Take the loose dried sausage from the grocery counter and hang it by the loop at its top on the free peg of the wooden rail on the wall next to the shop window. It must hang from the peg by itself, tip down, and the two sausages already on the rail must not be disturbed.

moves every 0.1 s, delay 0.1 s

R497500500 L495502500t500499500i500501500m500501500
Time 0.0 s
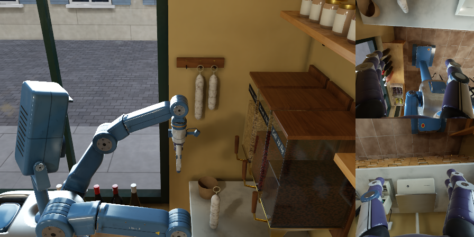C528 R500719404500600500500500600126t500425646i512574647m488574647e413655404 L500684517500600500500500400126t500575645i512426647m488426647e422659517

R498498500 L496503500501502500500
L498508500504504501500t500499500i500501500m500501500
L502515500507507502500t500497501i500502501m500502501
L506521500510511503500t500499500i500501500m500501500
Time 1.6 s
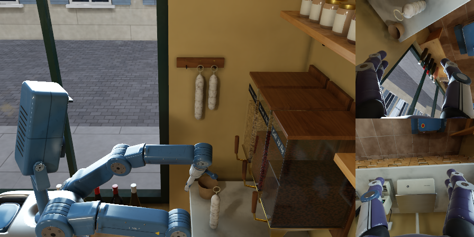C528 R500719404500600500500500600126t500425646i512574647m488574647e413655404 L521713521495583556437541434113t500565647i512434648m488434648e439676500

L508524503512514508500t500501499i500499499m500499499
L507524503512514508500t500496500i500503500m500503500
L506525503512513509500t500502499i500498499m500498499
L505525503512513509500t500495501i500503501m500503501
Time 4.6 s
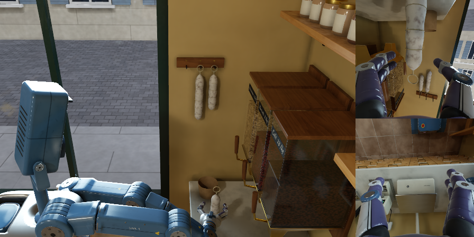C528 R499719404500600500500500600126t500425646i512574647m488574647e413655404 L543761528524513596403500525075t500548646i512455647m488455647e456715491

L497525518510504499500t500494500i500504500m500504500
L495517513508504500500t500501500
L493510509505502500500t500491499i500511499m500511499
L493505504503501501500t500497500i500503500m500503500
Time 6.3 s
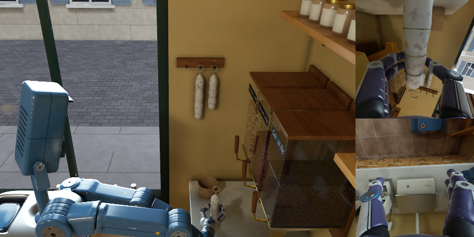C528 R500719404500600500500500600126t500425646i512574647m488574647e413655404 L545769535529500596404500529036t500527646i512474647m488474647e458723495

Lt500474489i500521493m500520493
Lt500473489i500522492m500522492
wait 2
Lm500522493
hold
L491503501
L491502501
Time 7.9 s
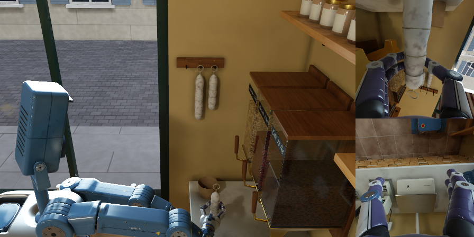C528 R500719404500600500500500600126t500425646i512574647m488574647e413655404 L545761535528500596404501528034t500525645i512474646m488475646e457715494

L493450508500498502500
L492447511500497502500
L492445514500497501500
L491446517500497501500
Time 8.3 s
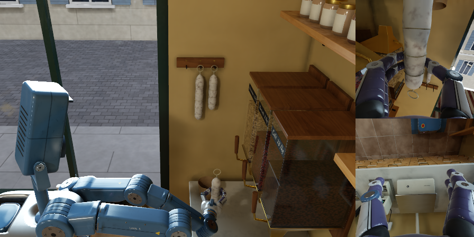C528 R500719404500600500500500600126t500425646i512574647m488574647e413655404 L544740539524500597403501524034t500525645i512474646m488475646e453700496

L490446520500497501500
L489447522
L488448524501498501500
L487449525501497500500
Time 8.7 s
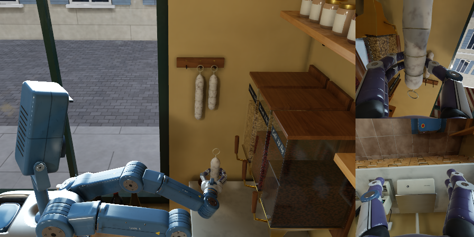C528 R500719404499600500500500600126t500425646i512574647m488574647e413655404 L542718547521500598402500521034t500525645i512474646m488475646e448687500

L486450527500497500500
L485450529500497500500
L484452531500497500500
L482453532500497500500
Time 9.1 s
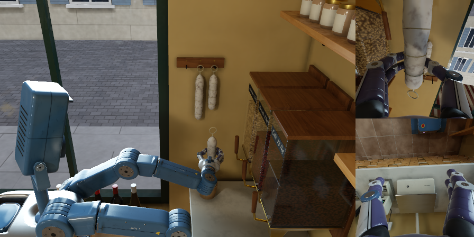C528 R500719404500600500500500600126t500425646i512574647m488574647e413655404 L538699557517500599401500517034t500525645i512474646m488475646e444680506

L480454534501497500500
L478455535501497499500
L477457536500497499500
L475458538500497500500
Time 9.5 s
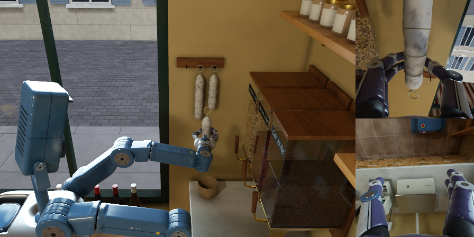C528 R500719404500600500500500600126t500425646i512574647m488574647e413655404 L532681571513500599401500513034t500525645i512474646m488475646e438672514

L474460539500497500500
L473463540500497500500
L473466540500497500500
L472468540501497500500
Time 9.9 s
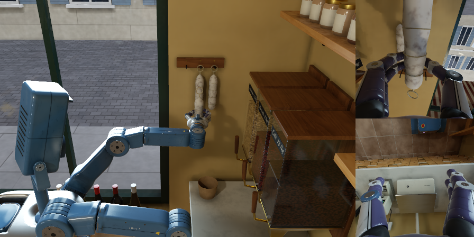C528 R500719404500600500500500600126t500425646i512574647m488574647e413655404 L523665588509501600400500509034t500525645i512474646m488475646e431667524

L472471540501496500500
L474476537
L477482531500497499500
L482487523500497499500
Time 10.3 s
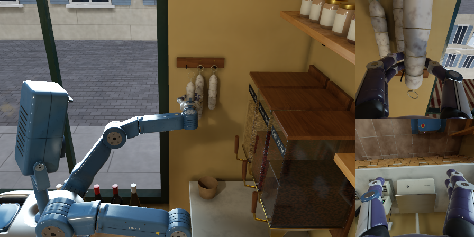C528 R500719405500600500500500600126t500425646i512574647m488574647e413655404 L513652606504501600400500504034t500525645i512474646m488475646e426665536

L487492515
L491497507
hold
hold
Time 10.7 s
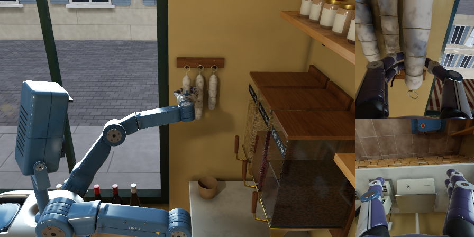C528 R500719405500600500500500600126t500425646i512574647m488574647e413655404 L510649612502501600400500502034t500525645i512474646m488475646e425665538

hold
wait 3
L494500498
hold
L494500499
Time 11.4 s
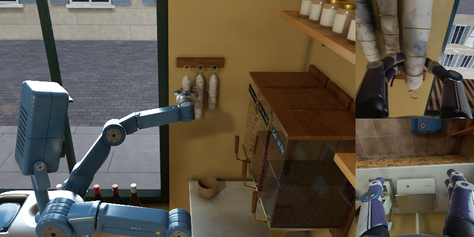C528 R500719404500600500500500600126t500425646i512574647m488574647e413655404 L510649611502500600400500502034t500525645i512474646m488475646e425665538

hold
L495501501
L494501505
L494502509
L494502513
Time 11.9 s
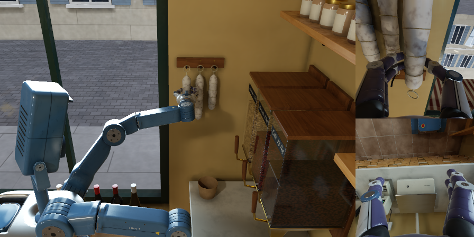C528 R500719404500600500500500600126t500425646i512574647m488574647e413655404 L510650613502500600400500502034t500525645i512474646m488475646e426666539

L494503514
L494504514
L493505513
L493506513
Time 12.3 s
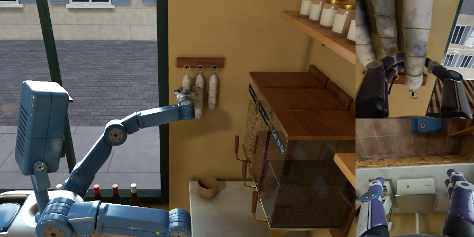C528 R500719405500600500500500600126t500425646i512574647m488574647e413655404 L510651619502501600400501502034t500525645i512474646m488475646e427668542

L493507512
L493509510
L494510506
L494507502
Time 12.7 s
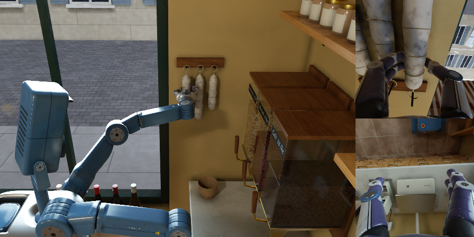C528 R500719405500600500500500600126t500425646i512574647m488574647e413655404 L510654624502501600400501502034t500525645i512474646m488475646e427669545

Lt500475490i500522492
L493501499
hold
hold
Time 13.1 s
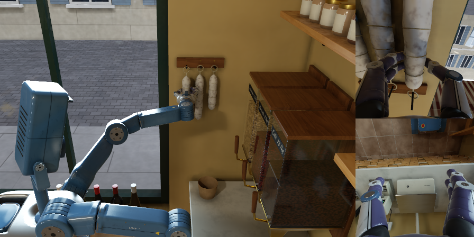C528 R500719404500600500500500600126t500425646i512574647m488574647e413655404 L510655624502500600400501502034t500525645i512475646m488475646e426669545

hold
Lt500487496i500511497m500511497
Lt500501500i500501500m500501500
Lt500502500i500498500m500498500
Lt500504500i500496500m500496500
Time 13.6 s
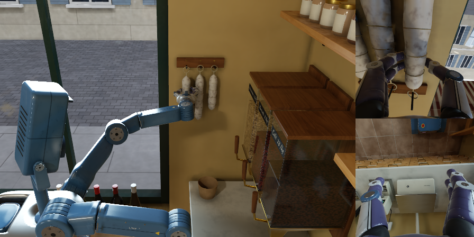C528 R500719404500600500500500600126t500425646i512574647m488574647e413655404 L510655624502500600400501502037t500528645i512474647m488474647e426669545

Lt500506500i500492500m500492500
Lt500507500
Lt500505500
Lt500502500i500498500m500498500
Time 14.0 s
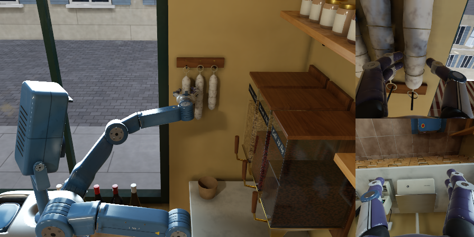C528 R500719404500600500500500600126t500425646i512574647m488574647e413655404 L510655624502500600400501502049t500534645i512467647m488467647e426669545

L494501496
L494501489
L494501479
L494501467
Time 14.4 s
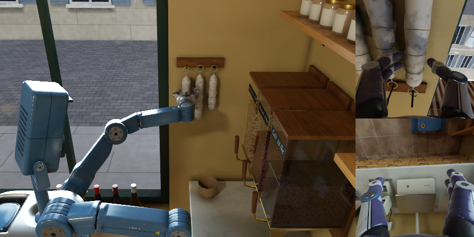C528 R500719405500600500500500600126t500425646i512574647m488574647e413655404 L510655620502500600400500502051t500535645i512466647m488466647e425667543

L494503458t500512500i500488500m500488500
L495507454t500514500i500486500m500486500
L495510455
L496512459t500506500
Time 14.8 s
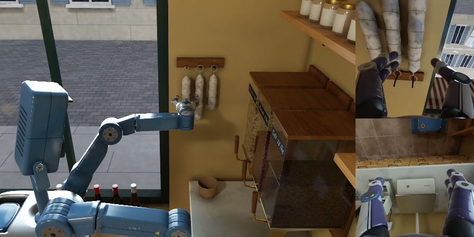C528 R499719404500600500500500600126t500425646i512574647m488574647e413655404 L509658602502500600400501502075t500547645i512455647m488455647e422662534

L497512465
L497511475
L496506486
L496502495
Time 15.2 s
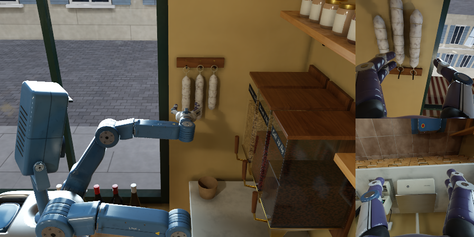C528 R500719404500600500500500600126t500425646i512574647m488574647e413655404 L509662590502500600400500502079t500549645i512453647m488453647e421660527

hold
hold
hold
hold
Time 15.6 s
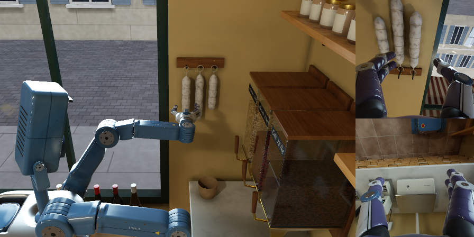C528 R500719404500600500500500600126t500425646i512574647m488574647e413655404 L509662590502500600400501502079t500549645i512453647m488453647e422660527

hold
hold
hold
hold
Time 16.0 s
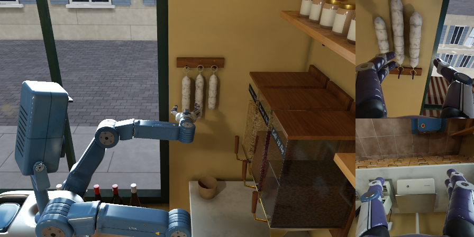C528 R500719404500600500500500600126t500425646i512574647m488574647e413655404 L509662590502500600400501502079t500549645i512453647m488453647e422660527

hold
hold
hold
hold
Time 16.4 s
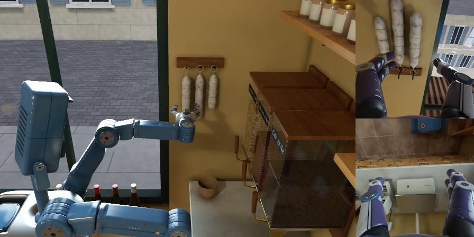C528 R500719404500600500500500600126t500425646i512574647m488574647e413655404 L509662590502500600400501502079t500549645i512453647m488453647e422660527

done
